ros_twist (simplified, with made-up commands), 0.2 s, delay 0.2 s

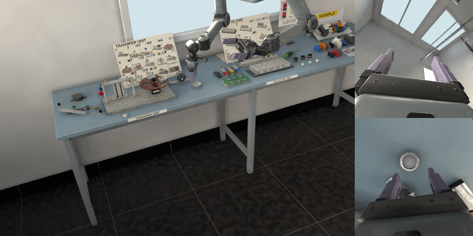R 322 -166 891, 0 -4 -100, 77 63 -3, 68. L 422 290 1241, 96 -6 28, 18 90 -40, 94. Base. Camera 1471 1436 1871, -44 -71 -55, -81 57 -9

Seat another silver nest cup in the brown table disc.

right_twist: {linear: {x: -0.016, y: 0.008, z: -0.016}, angular: {x: 0.02, y: 0.01, z: 0.00}}
right_gripper: {position: 0.068}
left_twist: {linear: {x: 0.000, y: 0.000, z: 0.000}, angular: {x: 0.00, y: 0.00, z: 0.00}}
left_gripper: {position: 0.094}
cmd_vel: {linear: {x: 0.000, y: 0.000}, angular: {z: 0.00}}
